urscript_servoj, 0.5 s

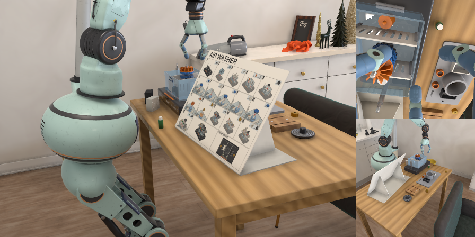R joints -26 12 111 -5 50 48, 378 187 198, 0 0 -100, 94 -33 0, 66, tips 0 -41 146, 35 20 146, -36 21 147. Torso joints 259. Base. Camera -182 -1335 496, 28 90 -34, 95 -31 -4
servoj([-0.4571, 0.2025, 1.9331, -0.0903, 0.8749, 0.8464])
rq_move(137)
set_thumb([0.000, -0.041, 0.146])
set_index([0.035, 0.020, 0.146])
set_middle([-0.036, 0.021, 0.147])
set_torso([0.259])
set_base([0.000, 0.000, 0.0000])

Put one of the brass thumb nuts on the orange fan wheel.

servoj([-0.5386, 0.5041, 1.5644, -0.0993, 0.9424, 0.0907])
rq_move(136)
set_index([0.036, 0.020, 0.146])
set_middle([-0.035, 0.020, 0.146])
